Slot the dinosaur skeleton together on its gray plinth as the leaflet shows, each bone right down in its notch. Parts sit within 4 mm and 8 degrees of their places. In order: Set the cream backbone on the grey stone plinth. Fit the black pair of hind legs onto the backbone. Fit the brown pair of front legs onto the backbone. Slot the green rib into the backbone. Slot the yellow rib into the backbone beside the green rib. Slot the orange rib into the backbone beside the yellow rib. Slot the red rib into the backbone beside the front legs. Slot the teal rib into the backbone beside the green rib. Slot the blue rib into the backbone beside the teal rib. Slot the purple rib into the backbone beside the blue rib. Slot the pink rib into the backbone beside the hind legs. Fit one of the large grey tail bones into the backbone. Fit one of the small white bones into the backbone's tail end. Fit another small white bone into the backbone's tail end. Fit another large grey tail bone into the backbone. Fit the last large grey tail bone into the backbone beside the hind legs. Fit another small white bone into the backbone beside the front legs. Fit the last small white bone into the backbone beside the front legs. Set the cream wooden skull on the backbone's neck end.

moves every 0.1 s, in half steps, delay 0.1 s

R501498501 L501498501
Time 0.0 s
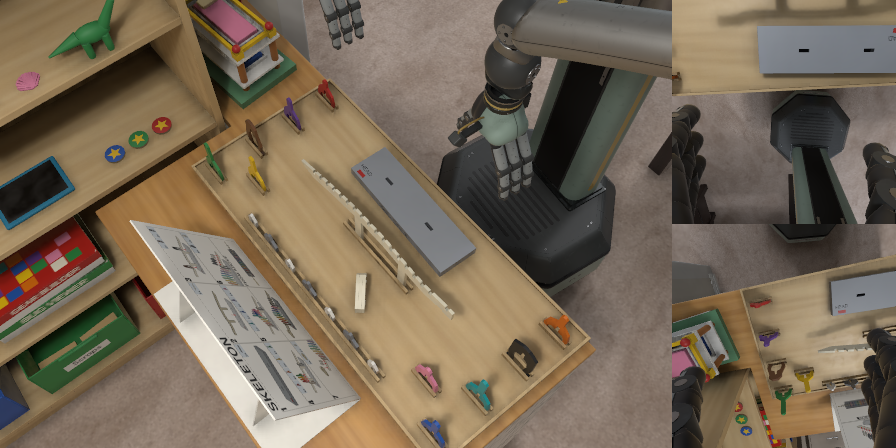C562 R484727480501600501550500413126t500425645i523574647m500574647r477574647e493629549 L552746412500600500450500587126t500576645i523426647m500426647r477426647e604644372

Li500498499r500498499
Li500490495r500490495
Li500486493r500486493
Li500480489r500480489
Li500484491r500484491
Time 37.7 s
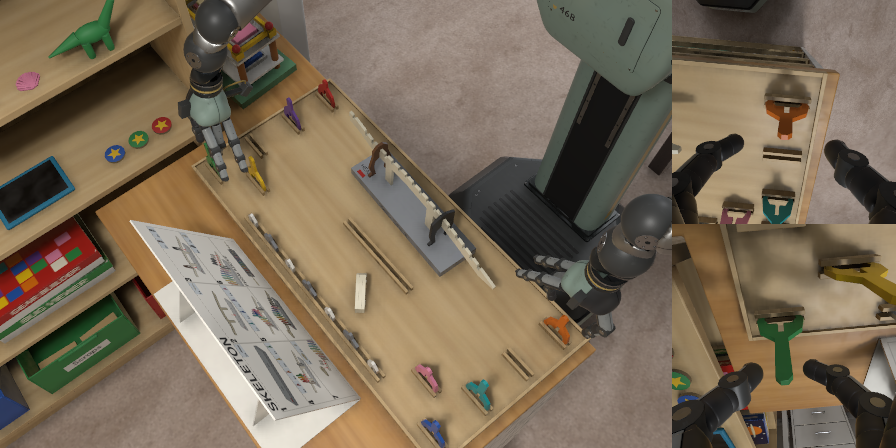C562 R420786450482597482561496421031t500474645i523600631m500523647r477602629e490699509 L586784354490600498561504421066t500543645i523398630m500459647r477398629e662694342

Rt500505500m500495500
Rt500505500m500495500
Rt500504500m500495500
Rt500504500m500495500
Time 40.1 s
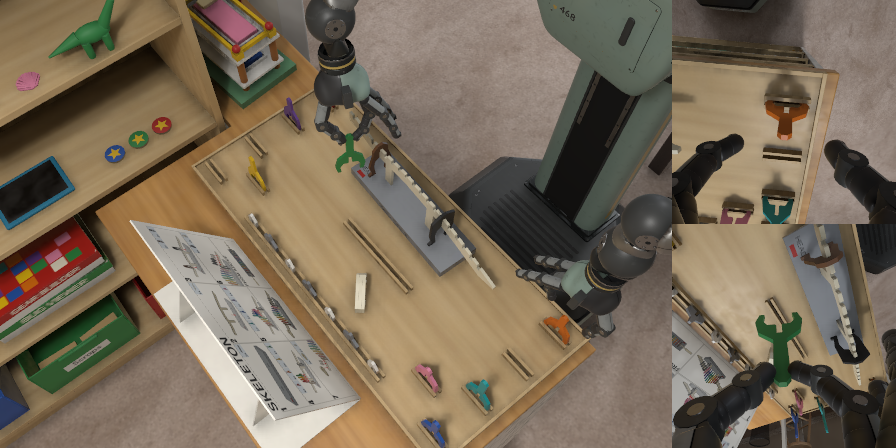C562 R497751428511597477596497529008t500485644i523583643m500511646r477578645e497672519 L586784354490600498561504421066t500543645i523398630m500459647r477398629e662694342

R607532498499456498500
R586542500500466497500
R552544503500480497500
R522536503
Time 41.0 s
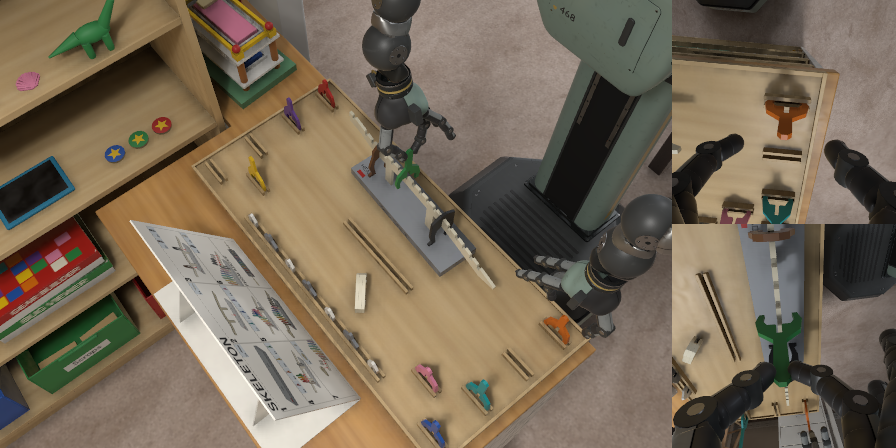C562 R519763427518596481582496557008t500485644i523582644m500511646r477578645e496676514 L586784354490600498561504421066t500543645i523398630m500459647r477398629e662694342

R501510504503500500500
R500516503
R501520502
R502524503
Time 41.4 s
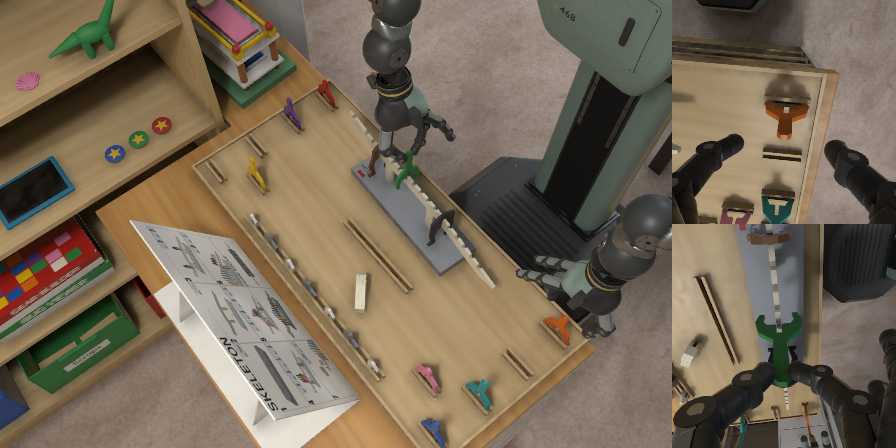C562 R519765427518597482582495557008t500485644i523582644m500511646r477578645e496677513 L586784354490600498561504421066t500543645i523398630m500459647r477398629e662694342

R501522504
R500518503
R501514502
R501508502
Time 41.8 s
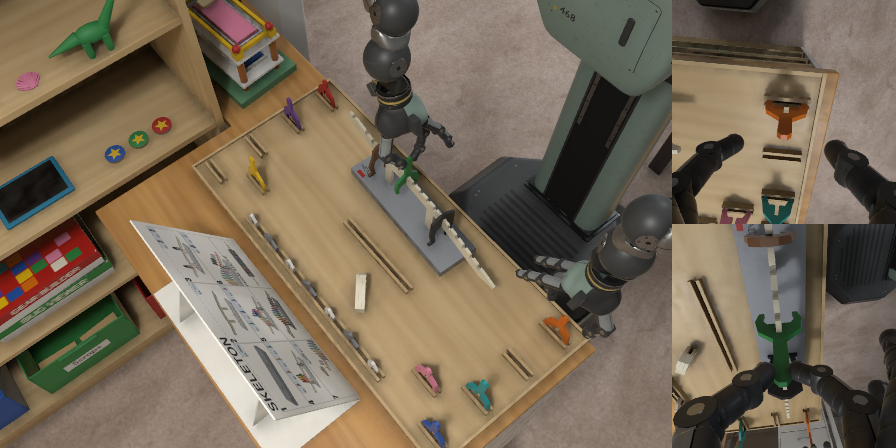C562 R519770427518597482582495557008t500485644i523582644m500511646r477578645e495679512 L586784354490600498561504421066t500543645i523398630m500459647r477398629e662694342

R501504502
R500502503
hold
hold
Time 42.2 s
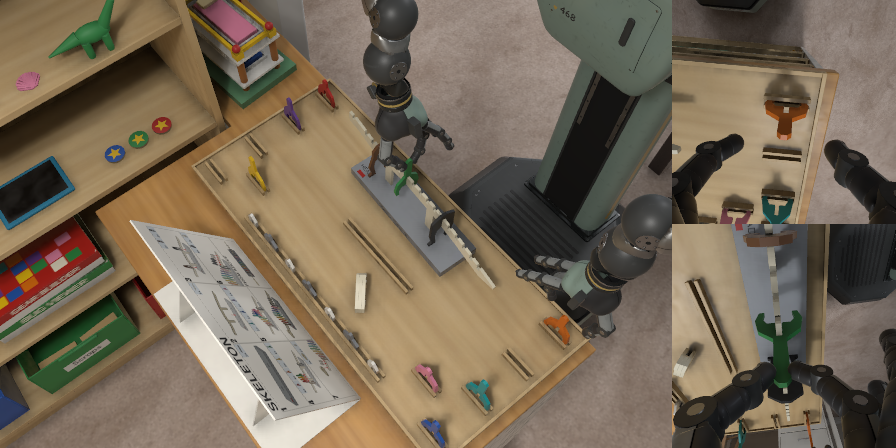C562 R520771427518597482582495557008t500485644i523582644m500511646r477578645e495680511 L586784354490600498561504421066t500543645i523398630m500459647r477398629e662694342

hold
Rt500506498m500491497
R502500503501500502500t500499500m500499500
Rm500501500
Rt500499500
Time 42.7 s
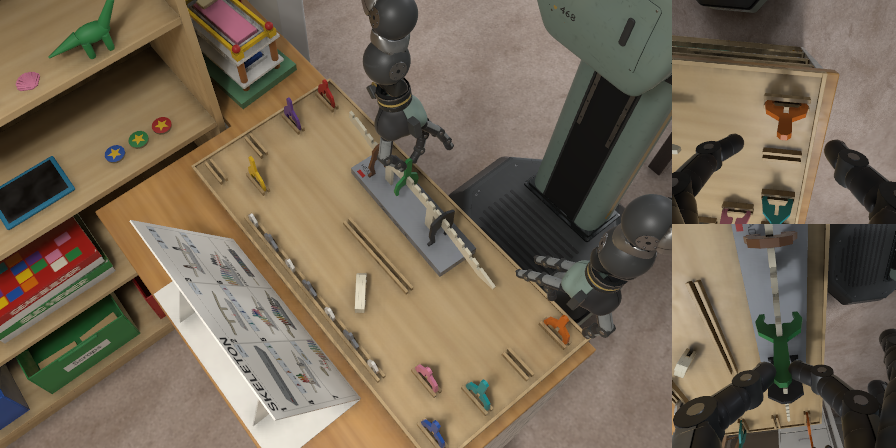C562 R519771427518597483582495557010t500484644i523582644m500512647r477578645e495680511 L586784354490600498561504421066t500543645i523398630m500459647r477398629e662695342

Rt500499500m500500499
R500496503t500499500m500501500
R498474501t500495500i500501499m500505500r500502499e505482504
R491450505497504500500t500490500i500511493m500512500r500512494e508474514
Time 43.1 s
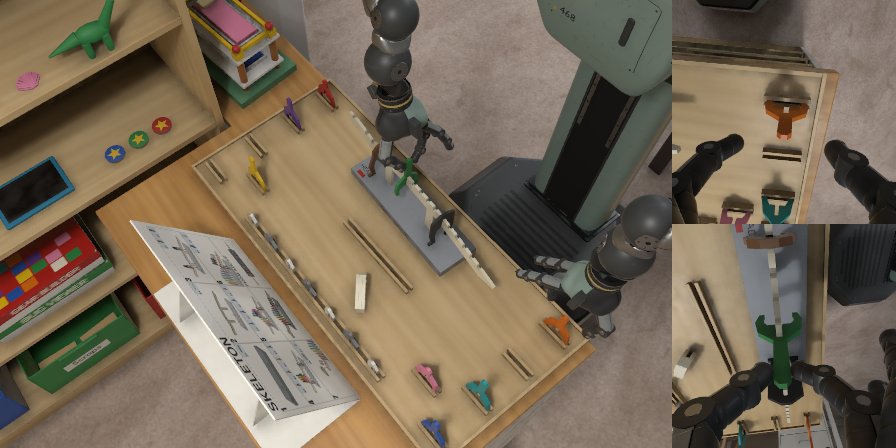C562 R520771428518597483582495557013t500482645i523582644m500513646r477578645e495680511 L586784354490600498561504421066t500543645i523398630m500459647r477398629e662695342

R463442511499518498500t500489500i500514492m500513500r500514492e506478528
R432452520500534500500t500492500i500515490m500509500r500514492e504488535
R403472524503550500500t500496500i500512491r500513491e500498536
R391494526503560500500t500499500r500511492e496508528
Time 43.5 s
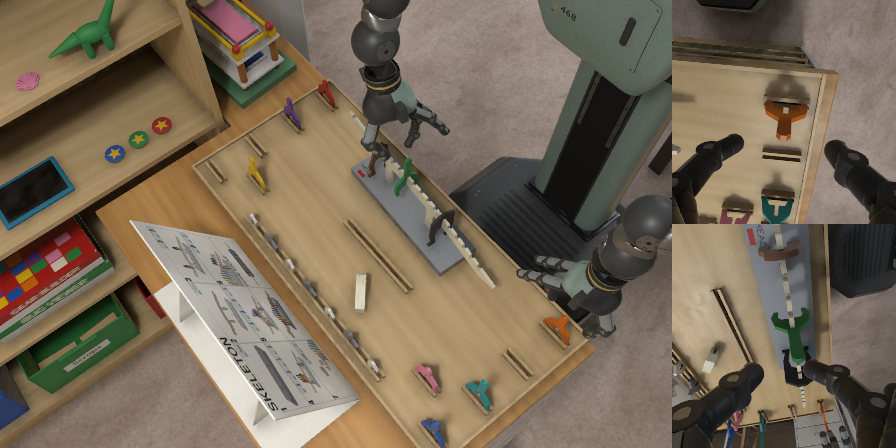C562 R511760429515597480589495546034t500473645i523594636m500525647r477591638e496675517 L586784354490600498561504421066t500543645i523398630m500459647r477398629e662694342

R394510526503564500500i500505496r500508494
R398516525504566502500i500503497
R401520523504564502500
R404524523504564502500r500501499
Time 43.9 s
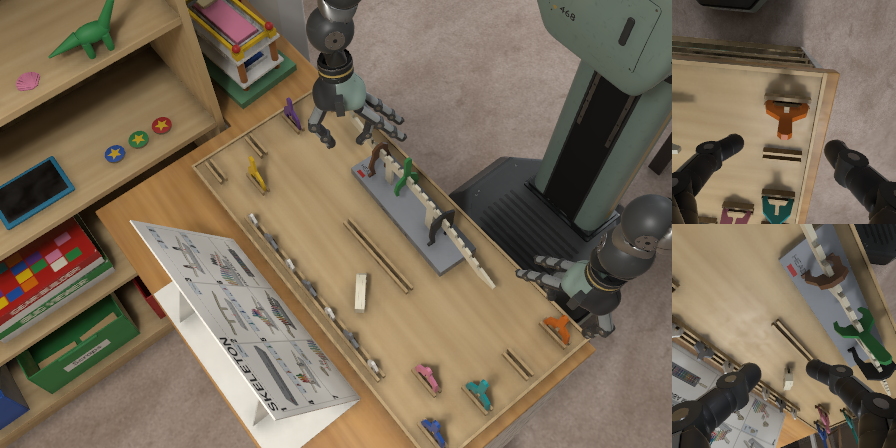C562 R488762434505597478600495500036t500472645i523602629m500526647r477601630e495678522 L586784354490600498561504421066t500543645i523398630m500459647r477398629e662694342

R404530523503566500500i500504497r500502498
R403532522503564500500i500504496
R401538523503562500500e492522473
R401542523503560500500i500501499
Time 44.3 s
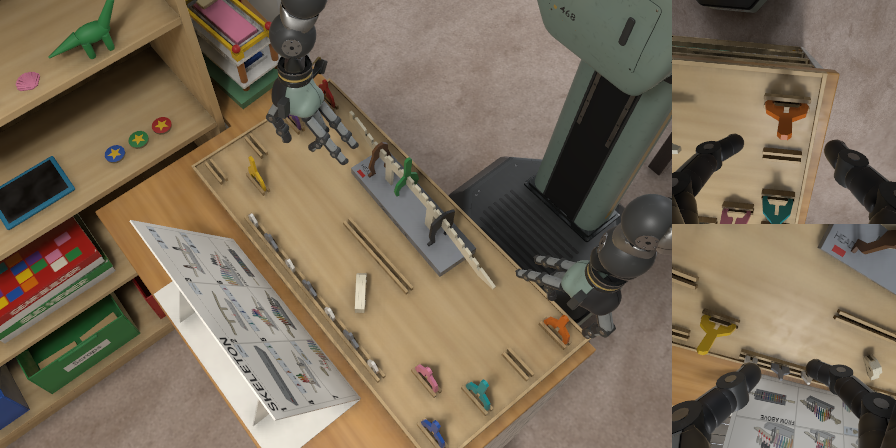C562 R466768438495598481588495453036t500472645i523602630m500526647r477601631e493683521 L586784354490600498561504421066t500543645i523398630m500459647r477398629e662694342

R412542520503552500500
R429540516501538502500
R451534512500520503500
R473528508
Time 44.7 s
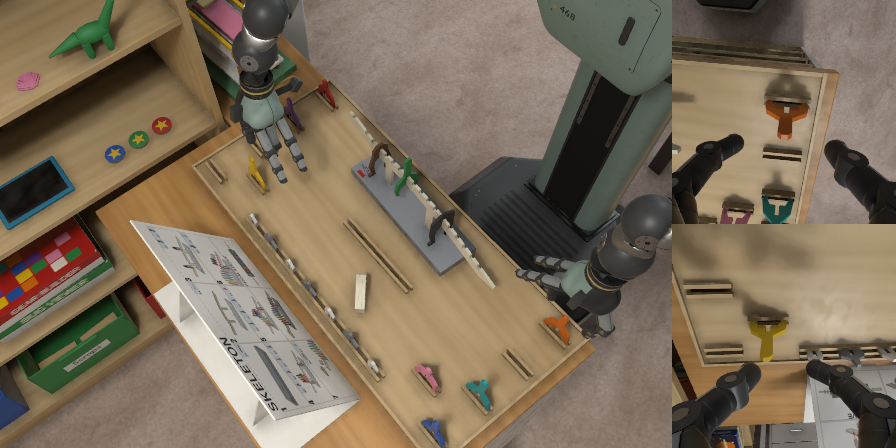C562 R447777442489598486564496423036t500472645i523603629m500526647r477601631e491689514 L586784354490600498561504421066t500543645i523398630m500459647r477398629e662694342

R491516505
R500504503500500500500
hold
hold
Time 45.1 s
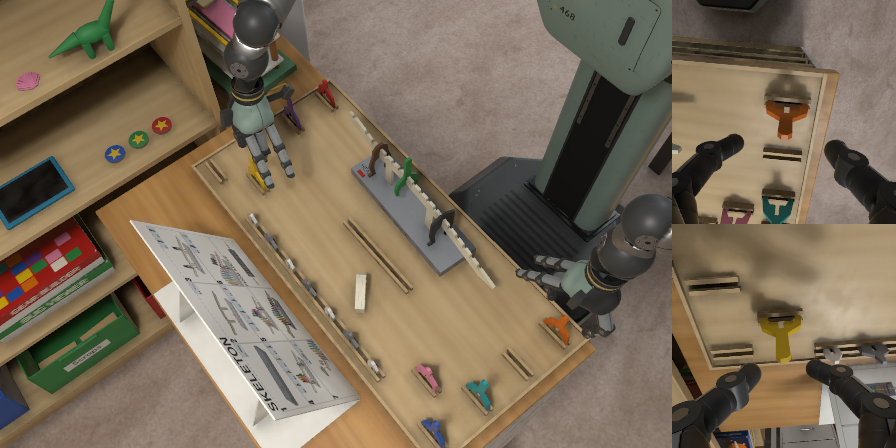C562 R443782443489598486562496422036t500472645i523603629m500526647r477601631e491692513 L586784354490600498561504421066t500543645i523398630m500459647r477398629e662694342

R502508499502502499500t500501500m500498500r500502498
R502518499t500504500m500495500
R503524500502502499500
R501524502t500504500m500495500
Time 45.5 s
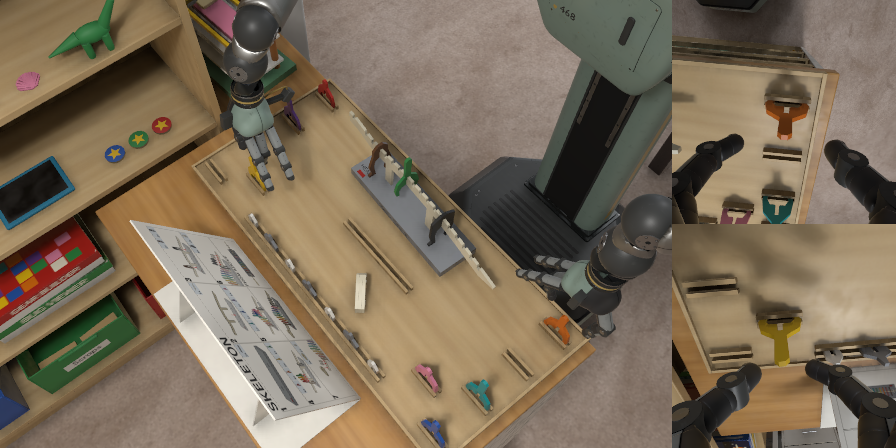C562 R443784442489599487561496421034t500473645i523603629m500524647r477600631e491693511 L586784354490600498561504421066t500543645i523398630m500459647r477398629e662694342

R501518502t500504500m500495500
R501512502t500504500m500495500
R501506502t500504500m500495500
Rt500504500m500495500
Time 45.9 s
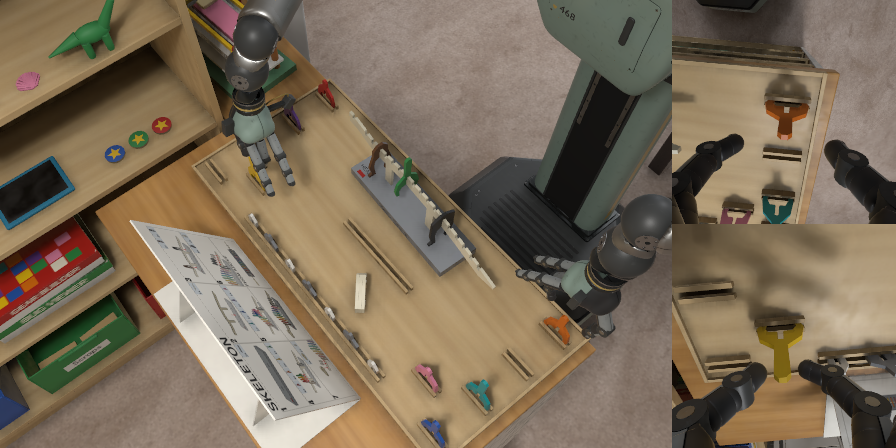C562 R443788442490599488561497421023t500477645i523603629m500518647r477600631e491695510 L586784354490600498561504421066t500543645i523398630m500459647r477398629e662694342

Rt500504500m500495500
R502498503t500504500m500495500
Rt500504500m500495500
Rt500504500m500495500
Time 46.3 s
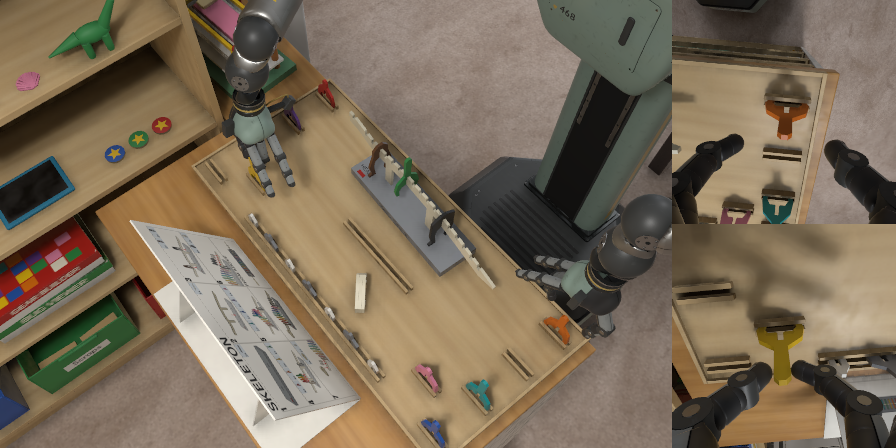C562 R443788442490599488561497421014t500482645i523603629m500513647r477600631e490695511 L586784354490600498561504421066t500543645i523398630m500459647r477398629e662694342

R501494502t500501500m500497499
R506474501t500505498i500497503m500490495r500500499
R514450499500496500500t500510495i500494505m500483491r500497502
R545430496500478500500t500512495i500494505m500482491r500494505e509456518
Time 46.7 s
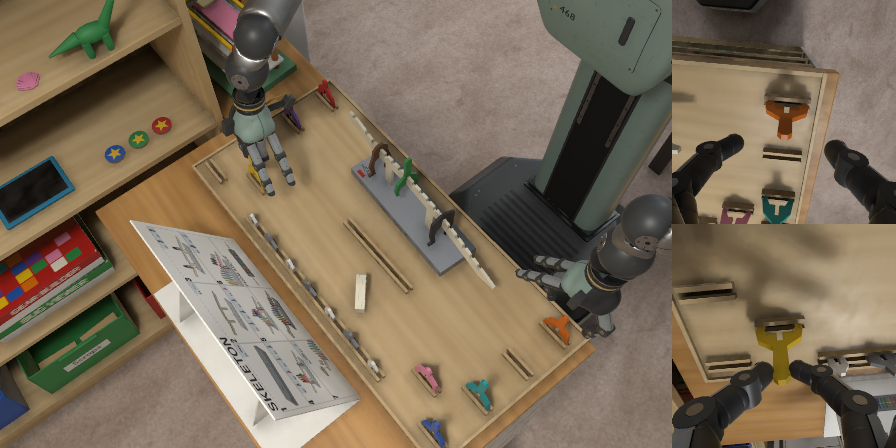C562 R443786442489599488561497421011t500483645i523602629m500511647r477600632e491694511 L586784354490600498561504421066t500543645i523398630m500459647r477398629e662694342

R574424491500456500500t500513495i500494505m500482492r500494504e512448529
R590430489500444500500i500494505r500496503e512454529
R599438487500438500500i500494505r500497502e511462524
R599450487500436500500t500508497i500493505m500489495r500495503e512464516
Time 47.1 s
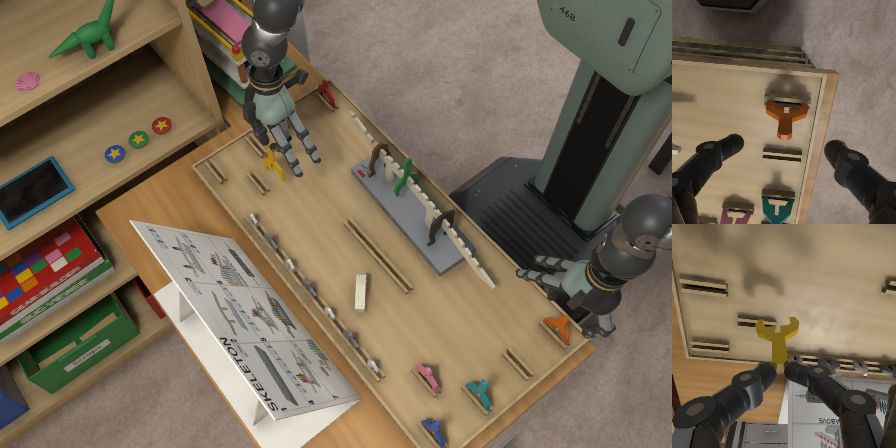C562 R457771440493599484580497441000t500488643i523596635m500502643r477592638e493684518 L586784354490600498561504421066t500543645i523398630m500459647r477398629e662694342

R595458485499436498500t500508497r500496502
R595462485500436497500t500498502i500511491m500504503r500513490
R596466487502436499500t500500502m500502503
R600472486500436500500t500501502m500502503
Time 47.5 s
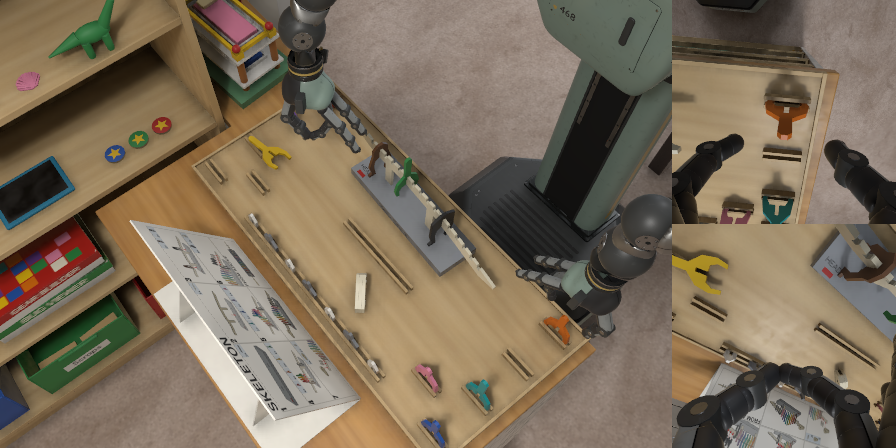C562 R478762437501598483599496484000t500488643i523591639m500502644r477590639e495677521 L586784354490600498561504421066t500543645i523398630m500459647r477398629e662694342

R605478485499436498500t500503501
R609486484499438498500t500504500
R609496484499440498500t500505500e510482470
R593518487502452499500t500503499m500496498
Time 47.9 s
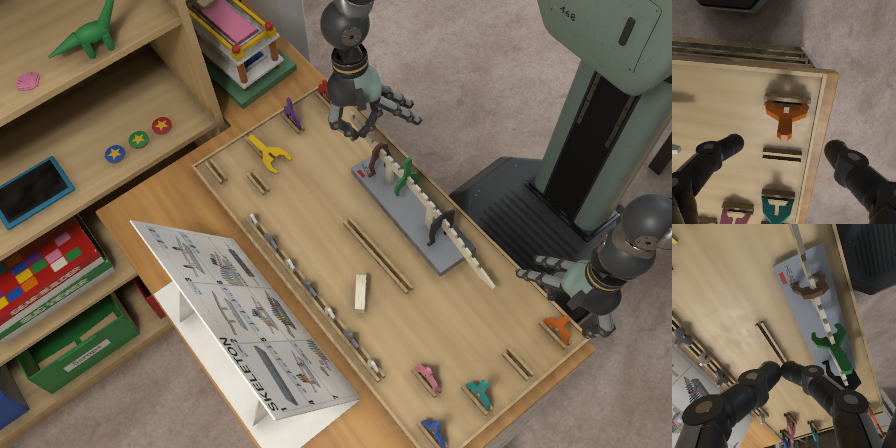C562 R500757434509598484595497532000t500489645i523602630m500505647r477602630e497673519 L586784354490600498561504421066t500543645i523398630m500459647r477398629e662694342

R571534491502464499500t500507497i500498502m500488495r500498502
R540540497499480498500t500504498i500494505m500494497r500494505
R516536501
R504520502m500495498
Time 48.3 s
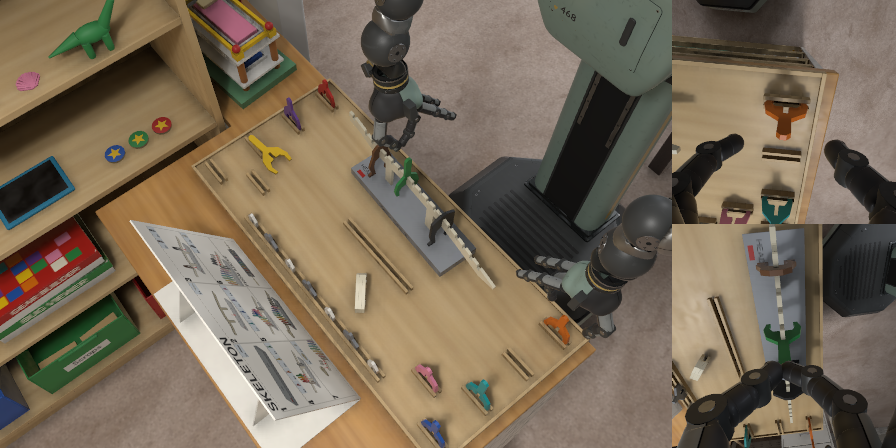C562 R516763432513598488582496557000t500491645i523601631m500504647r477601631e497673513 L586784354490600498561504421066t500543645i523398630m500459647r477398629e662694342

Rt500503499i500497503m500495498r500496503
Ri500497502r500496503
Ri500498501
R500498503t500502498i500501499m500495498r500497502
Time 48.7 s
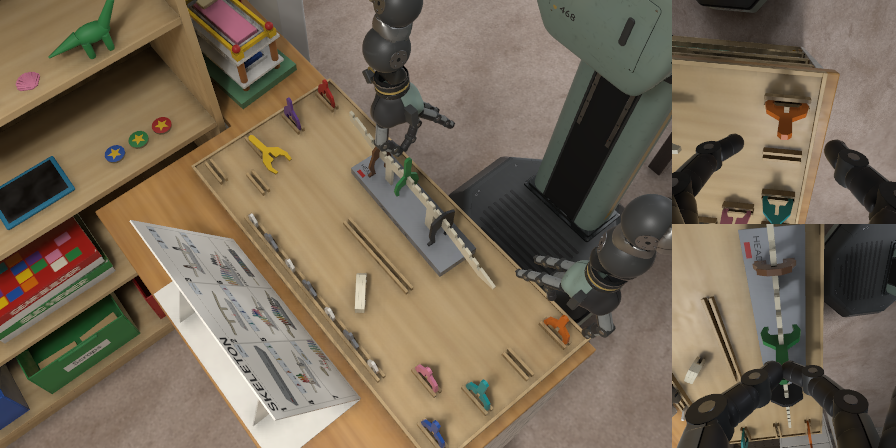C562 R516766432513598488582496557000t500491645i523596635m500505647r477595635e497675512 L586784354490600498561504421066t500543645i523398630m500459647r477398629e662694342

Rt500498499i500507494m500501499r500501499
R500498503503500500500t500490500i500507494m500512500r500506495
Rt500485500m500519500r500509492
Rt500486500i500505496r500508494
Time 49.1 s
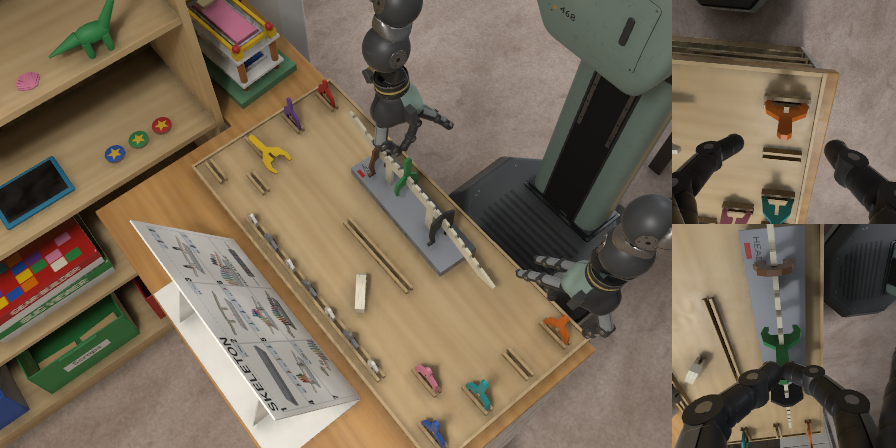C562 R516766432513598488582496557001t500488645i523594637m500507646r477595636e497674512 L586784354490600498561504421066t500543645i523398630m500459647r477398629e662694342

Rr500505496
R500496503
R493484508t500499500m500501500
R481472512497504500500i500504497
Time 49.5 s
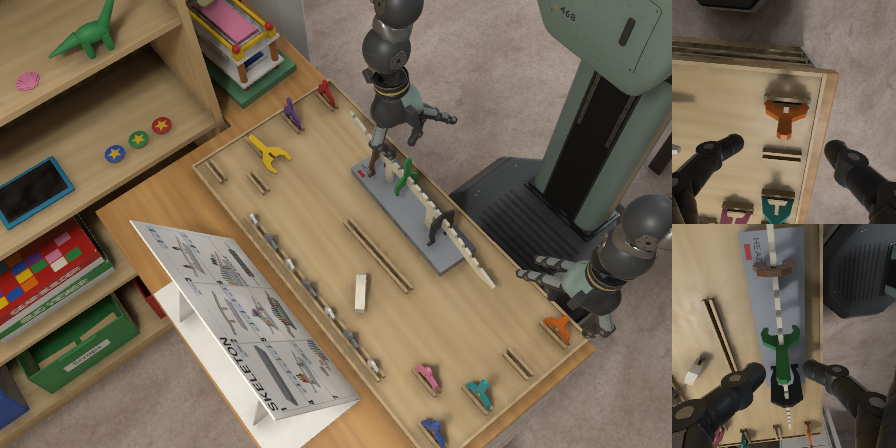C562 R516765432513599489582495557030t500475645i523596635m500523647r477603629e497674511 L586784354490600498561504421066t500543645i523398630m500459647r477398629e662694342

R459482522497524500500
R439502532500546500500i500504497
R432514537503558500500i500504496e492516536
R434518536503564500500i500504497e494514532
